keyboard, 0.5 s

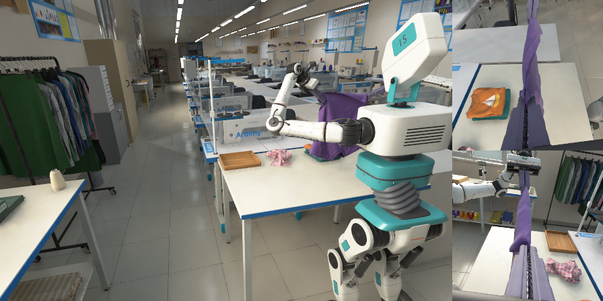R 796 269 1410, -93 36 -12, -13 0 99, 3. L 514 265 1346, 70 66 27, 36 0 -93, 3. Base. Camera 743, -2 37 93, 100 5 0

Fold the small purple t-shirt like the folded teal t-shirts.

R> z2 L> x2
